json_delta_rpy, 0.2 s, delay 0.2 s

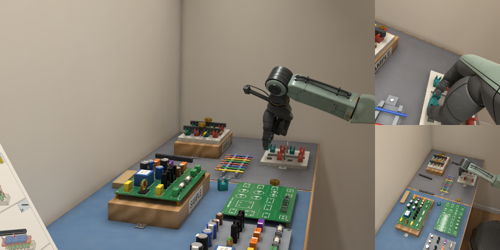R 534 -158 921, 20 -4 -98, -18 -98 1, 9, tips 19 36 148, 22 75 150, 8 54 76, -14 51 68. Base. Camera 300 1483 1320, 29 -93 -21, -95 -31 2

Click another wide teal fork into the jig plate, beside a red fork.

{"arm": {"position": {"x": -3.4, "y": 2.5, "z": -7.5}, "rotation": {"roll": 0.0, "pitch": 0.1, "yaw": 3.3}, "grip": 0.00, "thumb": {"thumb_x": 1.8, "thumb_y": 0.5, "thumb_z": 0.5}}}
